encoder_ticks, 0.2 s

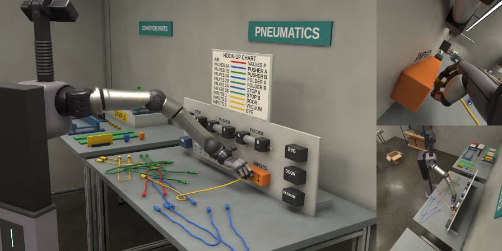R joints 96 42 -22 52 98 38 -26, 368 -722 903, 12 -53 -84, -50 -76 41, 3, tips 13 29 90, 15 50 92, 6 38 53, -8 36 47. Torso joints 825. Base. Camera -1135 -1301 1488, 85 48 -23, 50 -87 1
3141,2529,1799,2641,3168,2485,1757,3,13,29,90,15,50,92,6,38,53,-8,36,47,825,0,0,2048

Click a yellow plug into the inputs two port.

3146,2526,1795,2649,3161,2479,1763,5,13,26,90,15,51,92,6,38,53,-8,36,47,824,0,0,2048
